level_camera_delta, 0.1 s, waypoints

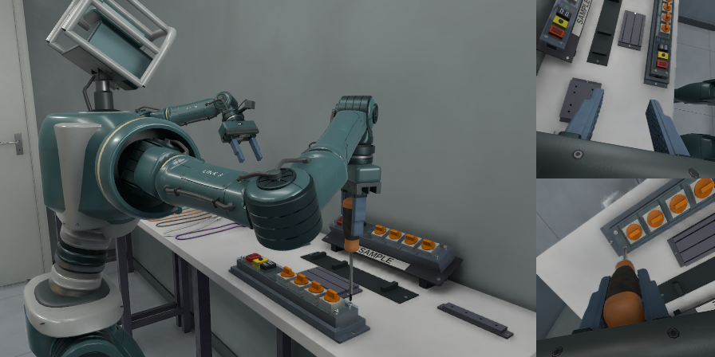R 154 233 750, -1 100 1, -28 -1 96, 29. L -55 166 1231, 37 75 -55, -83 0 -56, 50. Base. Camera 1288, 0 18 98, 100 1 0

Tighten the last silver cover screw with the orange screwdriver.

R499509500500489500471 L500500500500500500500 B500501500
